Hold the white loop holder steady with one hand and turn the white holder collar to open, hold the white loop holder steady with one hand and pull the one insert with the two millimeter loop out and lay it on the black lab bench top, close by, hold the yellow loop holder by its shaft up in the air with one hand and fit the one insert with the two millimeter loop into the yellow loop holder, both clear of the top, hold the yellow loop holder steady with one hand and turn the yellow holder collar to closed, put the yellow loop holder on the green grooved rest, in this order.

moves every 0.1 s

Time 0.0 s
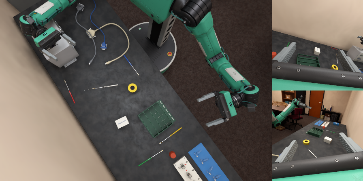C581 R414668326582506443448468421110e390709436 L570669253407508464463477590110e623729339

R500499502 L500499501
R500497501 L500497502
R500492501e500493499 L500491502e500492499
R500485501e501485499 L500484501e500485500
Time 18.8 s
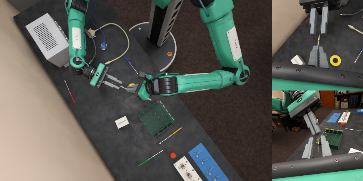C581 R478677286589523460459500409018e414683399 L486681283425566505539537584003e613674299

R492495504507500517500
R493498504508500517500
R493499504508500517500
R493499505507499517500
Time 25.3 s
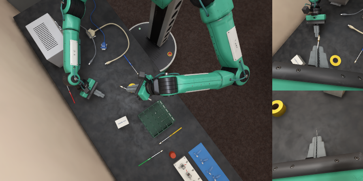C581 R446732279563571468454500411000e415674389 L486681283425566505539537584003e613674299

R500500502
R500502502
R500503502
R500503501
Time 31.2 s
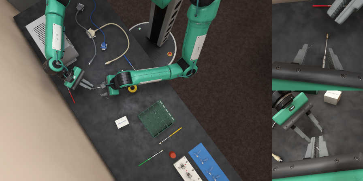C581 R435707289563570467453500412008e399667400 L444726288432572487481500598051e571708318

R512513491 L541485471501496499500
R512515491 L541486471500495498500
R512517491 L542488472500495498500e529488492
R511519491 L542489472501495499500e529488494
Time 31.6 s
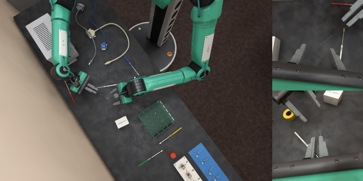C581 R441715284563570467453501412008e405669395 L465720274435574482473499596060e585702313

R511521491 L541490471501495499500e529486494
R510522493 L541491471500495498500e528485493
R508523494 L542493471500495498500e528484494
R505519497 L542493471501495498500e527483496
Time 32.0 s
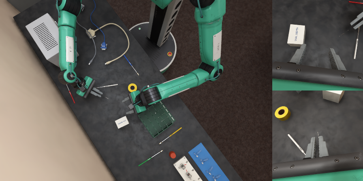C581 R445725280563570467453500412008e412672391 L483716260438576478466499594060e599696311

R502512500 L543494471501495498500e526483497
R500506501 L542496472500495498500
L541498472500495498500
L541499471500495498500
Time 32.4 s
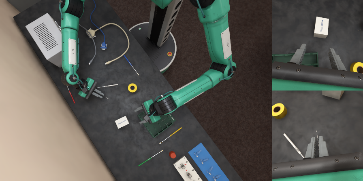C581 R446729279563570467453500412008e414673390 L501715247442578475459499591060e611688310

L542500471500494499500
L543501471500494499500
L543502471501495498500e514488501
L543503470501495498500
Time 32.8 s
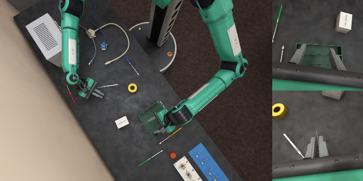C581 R446729279563570467453500412008e414673390 L520716234446579471452499587060e619681311

L542505471500495498500
L541506473500495498500
L538506475500495498500
L529505480500496499500
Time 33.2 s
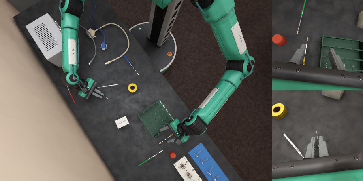C581 R446729279563570467453500412008e414673390 L538719221450581468445499584060e624677311

L519502487500498499500
L510500494500499499500e498502499
hold
hold
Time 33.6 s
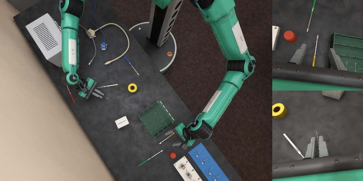C581 R446729279563570467453500412008e414673390 L543720217451581467444499583060e624676311

hold
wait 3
L499498502
hold
hold
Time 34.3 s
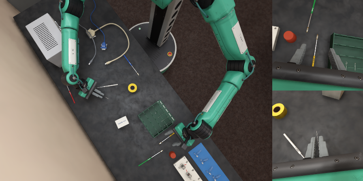C581 R446729279563570467453500412008e414673390 L543720217451581467444499583060e624676311

R500501502 L499499500
R501503503 L498500499499500500460
R501506503501499500500 L496502498499500500460
R501508503 L494503497500500500463
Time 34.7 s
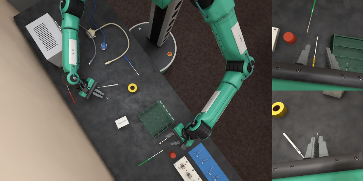C581 R446731280563571468454501411008e415674389 L542721217451581467444500583028e623677310

R501507503501500500500 L494503496
R500506503 L494504496
R500503502 L495510497499499499500
R500501501 L497516498
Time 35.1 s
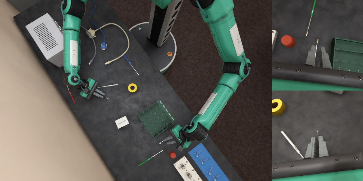C581 R446733280563571468454502411008e416674389 L539724214452581467443500582012e620679309

L498520500
L499522501
L500519501
L500513501
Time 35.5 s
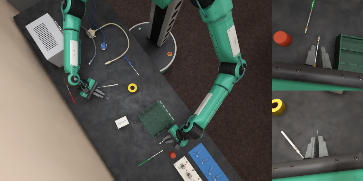C581 R446733280563571468454502411008e416674389 L539733214452581466443500582012e617682310

L500507501
L500503501
L501502501500500500500
hold
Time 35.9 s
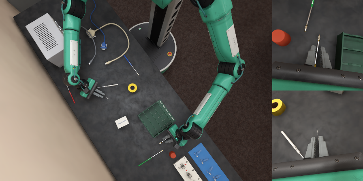C581 R446733280563571468454502411008e416674389 L539735214452581466443501582012e616683310

hold
R500501501500500500497
hold
hold
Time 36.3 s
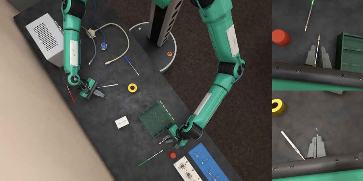C581 R446733280563571468454502411000e416674389 L539735214451581466443500582013e616683310

hold
hold
hold
L501502501500500499488
hold
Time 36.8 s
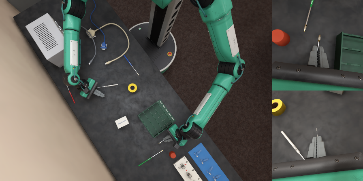C581 R446733280563570468454501411000e416674389 L539735214452581466443500582003e616683310

hold
hold
R500500501 L501499500
R500497502 L500494501
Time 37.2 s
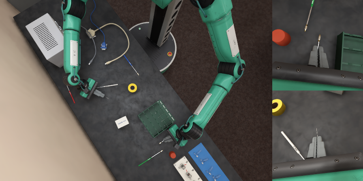C581 R446733280563571468454502411000e416674389 L539735214452581466443500582003e616683310

R500493502 L500484501
R500488502 L500473502
R500489502 L497466506499502500500e505491497
R500493502 L492464513498505500500
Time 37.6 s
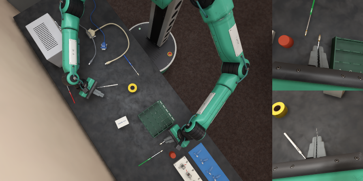C581 R446730280563571468454502411000e414673390 L538726215452581466444501583003e619679309

R500496502 L486464520496509500500
R500497501 L480464528494513500500
R502491502 L476464534493515500500
R505481503500499500500 L474465537493516499500
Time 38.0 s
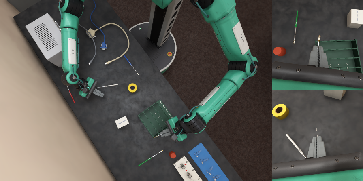C581 R447727280563571468454502411000e413673390 L529708227446578469462510592003e625674309

R508469504 L473467538493516499500e503493497
R512457504500499500500 L473469538493517499500
R515450504499498500500 L473472538493517500500
R516449505499497500500 L473473538493517500500
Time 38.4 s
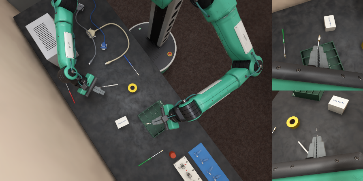C581 R452708282564571470456501410000e407668392 L517696244440576475486521597003e627670308

R518451506 L473476538492517499500
R519451506500498499500 L473479539492517499500
R522455507499497500500 L473482539493517499500
R526459508499496500500 L473483538493517499500
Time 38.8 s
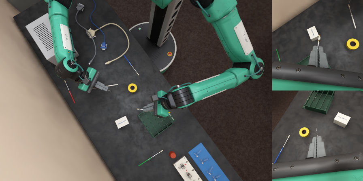C581 R461689284564571471459500409000e404660391 L505687260436574482511532594003e625667304

R526468506500496500500 L474486537493517500500e485505490
R524479503 L474489537493517500500
R521489500499499500500 L478491531494514500500
R518496497499499499500 L485494522496509500500
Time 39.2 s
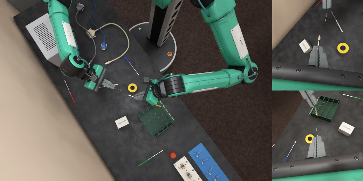C581 R471681284565571473462500407000e405656387 L495683274433573489531541586003e619669300

R513498496 L492497513498505500500
R509499498 L497498506499502500500
R505499500
hold
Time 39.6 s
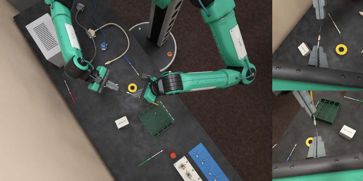C581 R474681283566570474463500407000e407656385 L494682276432573490534542584003e618670300

hold
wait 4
R501499501
R503498501
R504498502
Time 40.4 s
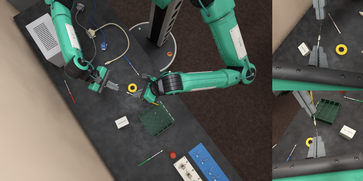C581 R475681283566570474463500407000e407656385 L494683276432573490533542584003e618670300

R504498502
R503499501
hold
R500499501
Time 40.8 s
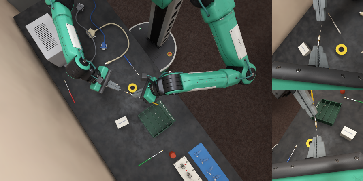C581 R476681283566570474463500407000e408656384 L494683276432573490533542584003e618670300

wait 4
R501499501
R502499501
R502499501
R502499501
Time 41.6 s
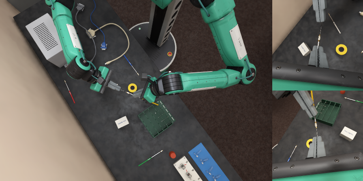C581 R477681283566570474463500407000e408656384 L494683276432573490533542584003e618670300

hold
hold
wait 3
R501499501
R502499501
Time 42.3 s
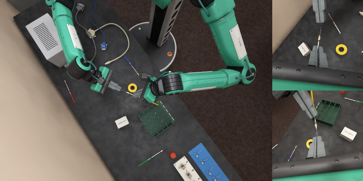C581 R477681282566570474463500407000e408656384 L494683276432573490533542584003e618670300

R503499500
R504499500
R505499500
R505499500
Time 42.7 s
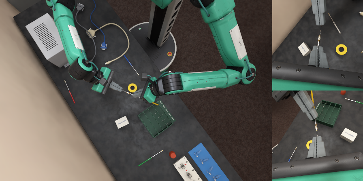C581 R479681282566570474463500407000e409656383 L494683276432573490533542584003e618670300

R503498500
R502498500
R501499501
hold
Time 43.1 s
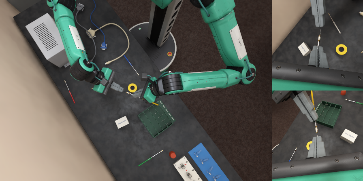C581 R480681281566570474463500407000e410656382 L494683276432573490533542584003e618670300

hold
R500499502500500500513
hold
hold
hold
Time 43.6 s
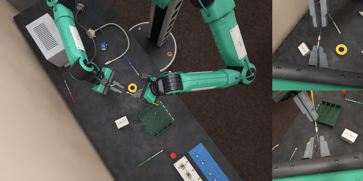C581 R480681281566570474463500407013e410656382 L494683276432573490533542584003e618670300

R499499502499500499500
R498499502498500497500
R496500503497500492500
R495500504495500487500
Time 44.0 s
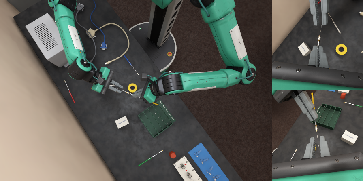C581 R479681282572564471463500407013e409659384 L494683276432573490533542584003e618670300

R494500504494500484500
R493501504493500483500
R494501505493500483500
R494501505493500483500
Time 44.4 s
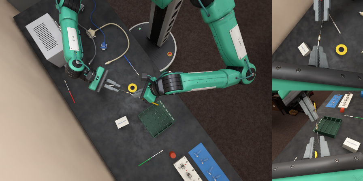C581 R476681283585541466463500407013e410672392 L494683276432573490533542584003e618670300

R494501504493500483500
R493501504493500483500
R493501505493500483500
R494501505493500483500
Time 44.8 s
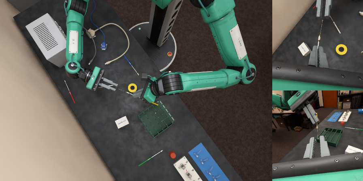C581 R472682284592514463463500407013e416683397 L494683276432573490533542584003e618670300

R495500504494500486500
R497499503496500490500
R498499502498500494500
hold
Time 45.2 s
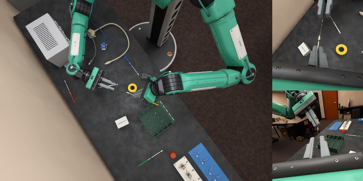C581 R471683285593500463463500407013e421689399 L494683276432573490533542584003e618670300

hold
hold
R501498503
R502498505
R503498506499501500500
